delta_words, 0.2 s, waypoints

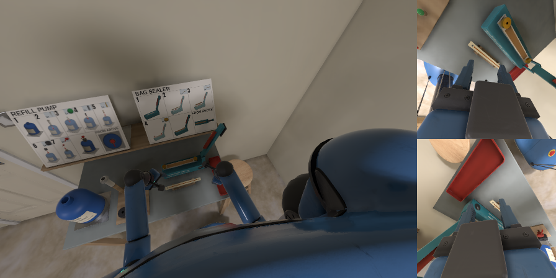R 43 786 315, -11 97 23, -29 19 -94, 56. L -267 776 296, 18 93 32, 60 -36 71, 56. Base. Camera 968, 0 80 60, 100 0 0

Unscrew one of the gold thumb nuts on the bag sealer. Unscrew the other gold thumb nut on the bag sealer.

R left 38 down 9 away 32 ccw 6 tipright 1 L left 4 down 11 away 19 tipaway 4 cw 22 tipleft 14 B500500500
